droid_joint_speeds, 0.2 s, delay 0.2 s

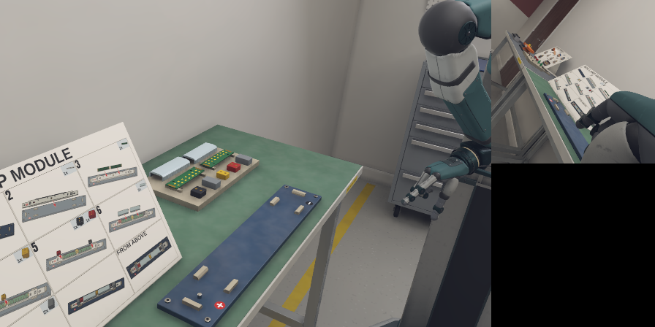R joints 32 97 133 -115 3, 308 -137 108, 42 -23 -88, 72 -51 47, 72, tips 15 -12 123, 16 105 124, 6 44 74. Torso joints 936. Base. Camera 1290 -44 606, -79 -44 -43, -52 85 9

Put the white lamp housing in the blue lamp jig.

[0.00, 0.00, 0.00, -0.01, 0.00, 0.25, 0.000, 0.000, 0.000, 0.000, 0.000, 0.000, 0.000, 0.000, 0.000, 0.000, 0.211, -0.011, -0.55]
